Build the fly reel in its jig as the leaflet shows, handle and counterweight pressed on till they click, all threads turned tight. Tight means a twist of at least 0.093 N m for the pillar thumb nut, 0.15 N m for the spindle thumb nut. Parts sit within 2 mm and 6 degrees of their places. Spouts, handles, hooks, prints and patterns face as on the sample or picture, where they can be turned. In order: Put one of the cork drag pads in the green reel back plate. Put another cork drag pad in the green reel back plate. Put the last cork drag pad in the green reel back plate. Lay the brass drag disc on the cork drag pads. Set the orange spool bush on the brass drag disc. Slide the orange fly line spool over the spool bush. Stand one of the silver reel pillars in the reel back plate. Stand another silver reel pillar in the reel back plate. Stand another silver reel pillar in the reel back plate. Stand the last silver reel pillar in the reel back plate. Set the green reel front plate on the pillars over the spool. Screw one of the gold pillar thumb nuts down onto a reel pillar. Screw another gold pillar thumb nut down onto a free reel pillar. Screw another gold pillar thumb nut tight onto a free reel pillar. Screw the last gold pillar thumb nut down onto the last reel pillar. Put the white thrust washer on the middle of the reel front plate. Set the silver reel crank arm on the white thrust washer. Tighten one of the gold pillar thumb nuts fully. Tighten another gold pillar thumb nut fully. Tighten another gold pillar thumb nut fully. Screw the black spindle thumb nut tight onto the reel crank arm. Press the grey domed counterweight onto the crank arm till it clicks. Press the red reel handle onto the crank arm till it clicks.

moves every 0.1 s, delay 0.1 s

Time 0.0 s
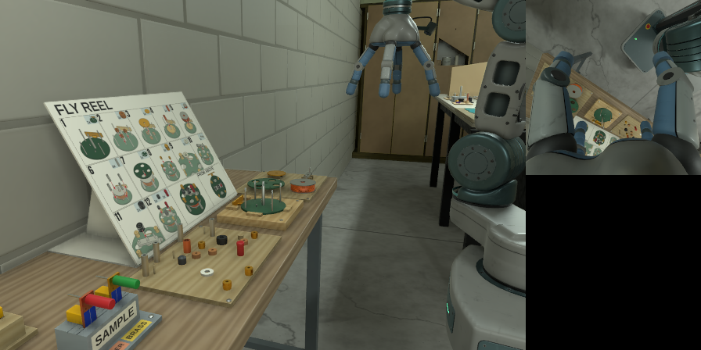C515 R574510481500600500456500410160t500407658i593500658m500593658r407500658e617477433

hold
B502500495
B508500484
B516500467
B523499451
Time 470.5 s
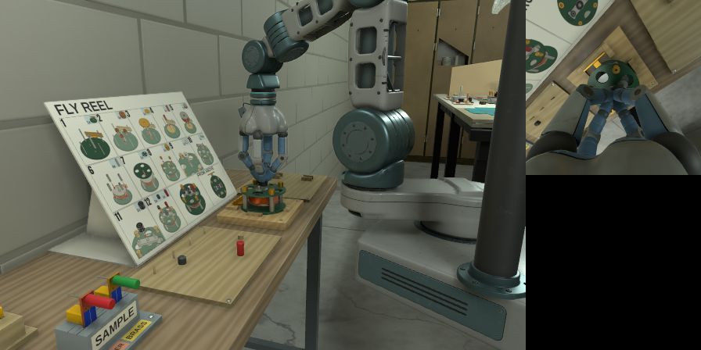C515 R500557472500600500597500475002t500489657i510500657m500510657r490500658e548463427

R500499500
R500496500501499500500
R500496500501489500500
R500497499500476500500i488500494m500488494r513500493
R500500500500462500500i487500493m500487493r514500492
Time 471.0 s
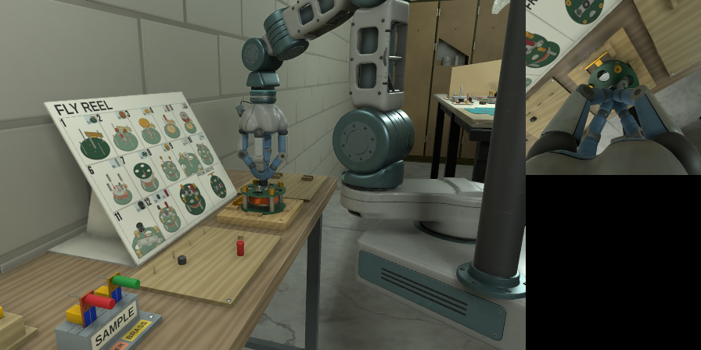C515 R500556472500600500600500492002t500489657i510500657m500510657r490500658e549463427

R500500501500452500500
R500500500500447500500
R500500500500446500500
R500500500500446500500
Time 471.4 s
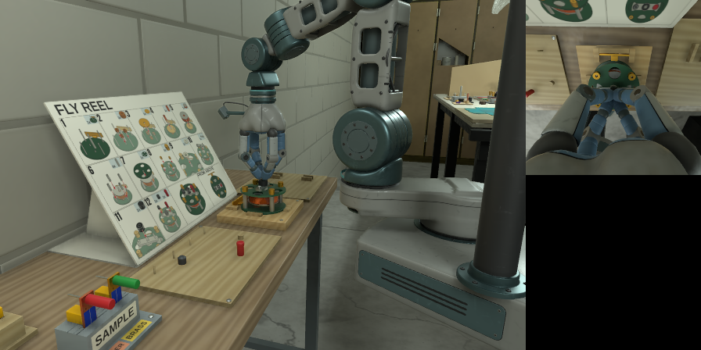C515 R500556472500600500579500561002t500489657i510500658m500510657r490500658e552463429

R501500500500447500500t500502499i495500497m500494497r506500497
R500500501500447500500
R500500501500446500500t500502499m500495497
R500500500500446499500t500502499r506500497
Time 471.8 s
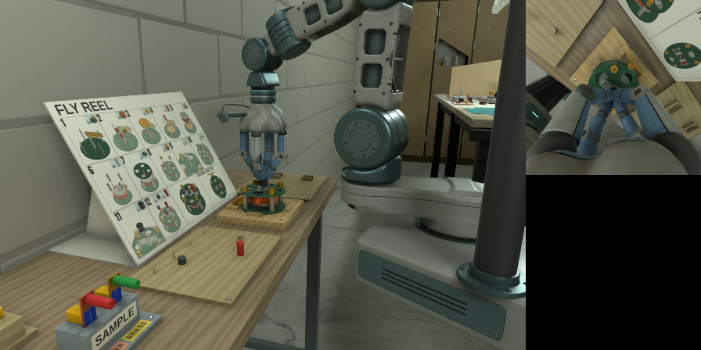C515 R500556472500600501513500599003t500488657i511500658m500511658r490500658e555463433

R500500500500447499500m500495497
R500500500499447500500
R500500500499446500500
R500500500500446500500
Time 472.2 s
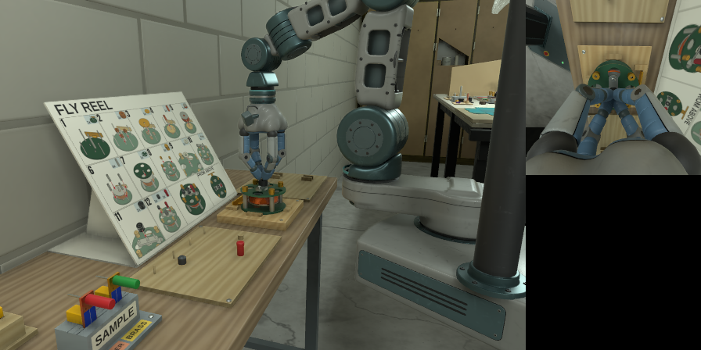C515 R500556472500600500439500579004t500488657i511500658m500511657r490500658e557463438

R500500500500446500500
R500500500500447500500r505500497
R500500500500447500500
R500500500500446500500
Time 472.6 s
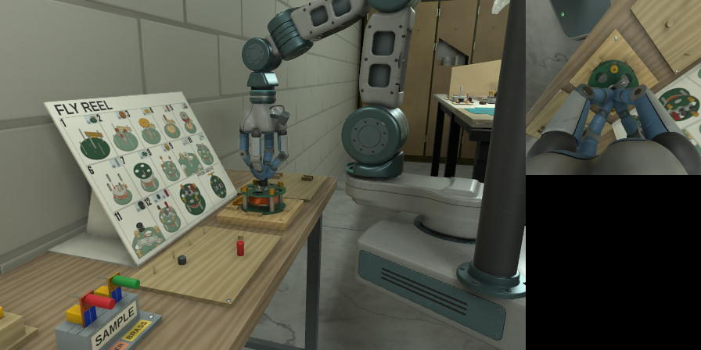C515 R500556472500600500401500513004t500488657i511500658m500511657r489500658e560463442

R500500500499446500500i495500498
R500500500499446500500
R500500500500447500500
R500500500500447500500i495500497
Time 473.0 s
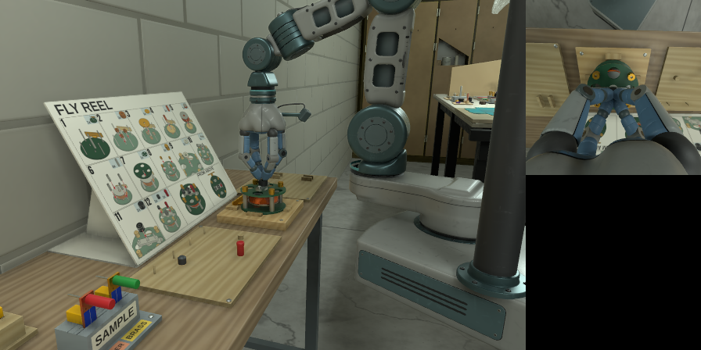C515 R500556472500600500421500438004t500488657i511500658m500511657r489500658e562463447

R500500500500446500500m500495498
R501500500500446500500
R501500500500447500500
R500500500500447500500
